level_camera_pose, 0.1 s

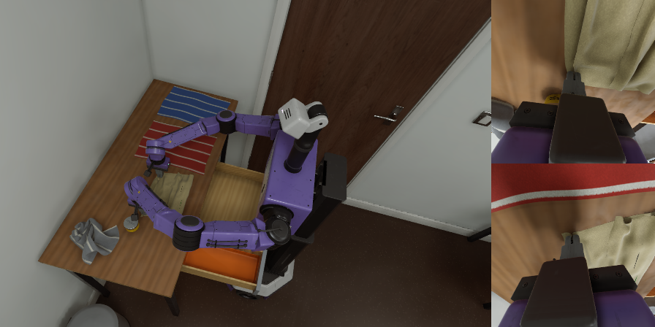R -242 1233 751, -1 100 0, 99 1 -15, 2. L -279 1233 554, -1 100 1, 98 1 -21, 2. Base. Camera 1365, 11 82 56, 99 -14 0
R439808438499600500599501485002 L430808389499600501598501479002 B500500500

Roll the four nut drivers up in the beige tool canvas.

R440809438500600500599500486000 L431809388500600500598500479001
